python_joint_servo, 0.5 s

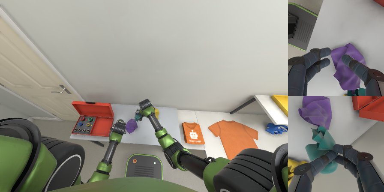R joints -33 11 89 -6 -101 -39, 494 92 195, 23 53 -81, 22 79 58, 0, tips 0 -8 145, 12 3 147, -12 4 146. L joints -7 -25 112 -22 -53 -143, 358 218 122, 0 -1 -100, 93 36 -1, 20, tips 0 19 145, 12 -18 146, -12 -18 147. Torso joints 814. Base. Camera 106 7 1011, 59 5 -81, 8 -100 0
right.servo_j([-0.583, 0.188, 1.558, -0.102, -1.768, -0.684])
right.gripper.move(0.000)
right.move_thumb(0.000, -0.008, 0.145)
right.move_index(0.012, 0.003, 0.147)
right.move_middle(-0.012, 0.004, 0.146)
left.servo_j([-0.128, -0.444, 1.963, -0.386, -0.923, -2.497])
left.gripper.move(0.020)
left.move_thumb(0.000, 0.019, 0.145)
left.move_index(0.012, -0.018, 0.146)
left.move_middle(-0.012, -0.018, 0.147)
torso.move(0.814)
base.move(0.000, 0.000, 0.000)

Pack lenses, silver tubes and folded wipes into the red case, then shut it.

right.servo_j([-0.574, 0.163, 1.563, -0.180, -1.858, -0.720])
right.move_thumb(0.000, 0.014, 0.133)
right.move_index(0.012, -0.014, 0.137)
right.move_middle(-0.012, -0.012, 0.138)
left.move_middle(-0.012, -0.018, 0.146)
